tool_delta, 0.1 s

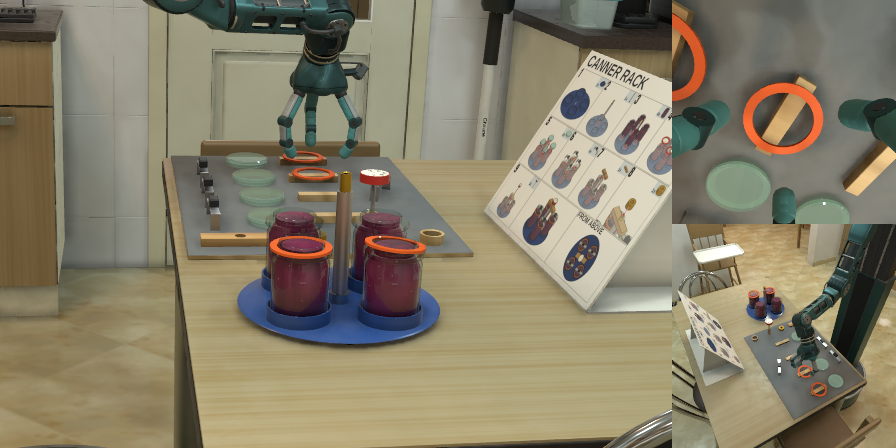R -11 440 1823, 0 100 0, 18 0 -98, 84, tips 0 -50 152, 44 25 152, -43 25 152. Base. Camera 509, 2 30 95, 100 -5 0

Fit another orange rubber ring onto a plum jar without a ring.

R500501501500500500501t500501500i500500500m500500500 B500500500
